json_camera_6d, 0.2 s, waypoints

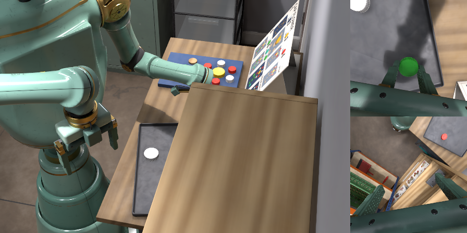R -189 89 1163, 3 71 70, 80 -44 42, 110. L 83 28 1773, 2 72 69, 53 -59 60, 38. Base. Camera 1348, -3 -72 -70
{"right": {"position": [-0.189, 0.089, 1.163], "rotation": [-0.605, -0.544, 0.581, 0.795, -0.442, 0.415], "gripper": 0.110}, "left": {"position": [0.083, 0.028, 1.773], "rotation": [-0.845, -0.353, 0.401, 0.534, -0.592, 0.604], "gripper": 0.038}, "base": [0.000, 0.000, 0.000]}

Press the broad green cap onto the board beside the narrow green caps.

{"right": {"position": [-0.190, 0.089, 1.163], "rotation": [-0.605, -0.543, 0.582, 0.795, -0.441, 0.416], "gripper": 0.110}, "left": {"position": [0.082, -0.009, 1.810], "rotation": [-0.846, -0.356, 0.397, 0.533, -0.593, 0.603], "gripper": 0.029}, "base": [0.000, 0.000, 0.000]}
